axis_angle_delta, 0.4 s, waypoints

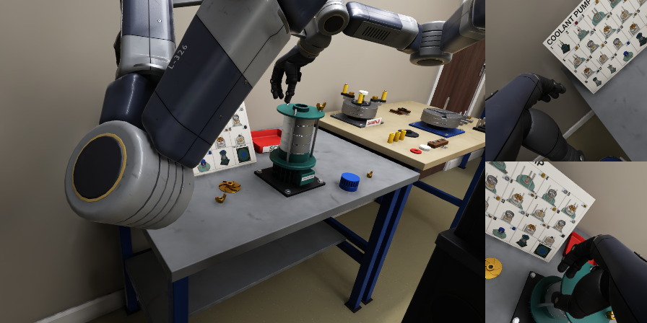R 483 -34 296, -1 0 -100, 100 3 -1, 28, tips 15 25 125, 24 68 125, 6 67 125, -10 40 66, -22 39 60. L 383 330 336, 0 0 -100, -100 0 0, 96, tips 15 12 123, 21 -106 124, 4 -106 125, -13 -107 122, -28 -104 102. Base. Camera -222 424 491, 80 -40 -43, -41 -91 8

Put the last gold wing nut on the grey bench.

right position: 1.9 -15.4 0.3; rotation: -0.03 -0.05 -1.00 9.8; gripper: 2.8; thumb: 0.0 0.0 0.0; index: 0.0 0.0 0.0; middle: 0.0 0.0 0.0; ring: 0.0 0.0 0.0; little: 0.0 0.0 0.0
left position: 0.0 -0.1 0.0; rotation: 0.49 -0.87 0.04 0.1
base: 0.0 0.0 0.0
